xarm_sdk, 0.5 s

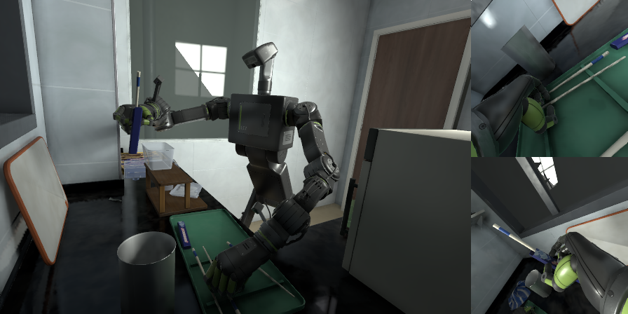R 663 -26 1140, 39 87 -30, 92 -39 6, 8, tips 17 31 106, 18 63 108, 6 45 62, -11 42 56, -22 41 51. L 673 305 806, 17 -11 -98, -85 49 -20, 6, tips 18 -32 107, 18 -62 108, 7 -43 74, -10 -40 66, -22 -39 59. Base. Camera 1029 553 1214, -80 -55 -23, -58 81 7
right.set_servo_cartesian([662.9, -26.4, 1139.6, 167.8, -72.1, 78.9])
right.set_gripper_position(72)
right.move_thumb(17.4, 30.7, 106.3)
right.move_index(17.7, 62.8, 108.0)
right.move_middle(6.2, 44.8, 62.5)
right.move_ring(-10.5, 42.4, 56.1)
right.move_little(-22.0, 41.4, 51.0)
left.set_servo_cartesian([673.4, 304.7, 806.3, -168.2, -0.4, -120.0])
left.set_gripper_position(50)
left.move_thumb(17.5, -32.2, 106.5)
left.move_index(18.0, -62.3, 107.8)
left.move_middle(6.6, -43.3, 74.3)
left.move_ring(-9.8, -39.9, 66.0)
left.move_little(-21.7, -38.7, 59.2)
base.move(0.0, 0.0, 0.0)

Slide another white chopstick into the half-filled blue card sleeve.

right.set_servo_cartesian([662.8, -26.4, 1139.6, 167.6, -72.1, 79.1])
right.set_gripper_position(0)
right.move_thumb(17.0, 36.2, 102.9)
right.move_index(19.0, 55.3, 104.4)
right.move_middle(6.2, 44.3, 62.7)
right.move_ring(-10.3, 42.3, 56.1)
right.move_little(-21.6, 41.4, 51.0)
left.set_servo_cartesian([672.9, 304.8, 806.1, -168.3, -0.4, -120.0])
left.set_gripper_position(0)
left.move_thumb(17.6, -32.3, 106.6)
left.move_index(19.4, -52.5, 108.0)
left.move_middle(6.6, -43.4, 74.5)
left.move_little(-21.5, -38.6, 59.2)
base.move(0.0, 0.2, 0.0)
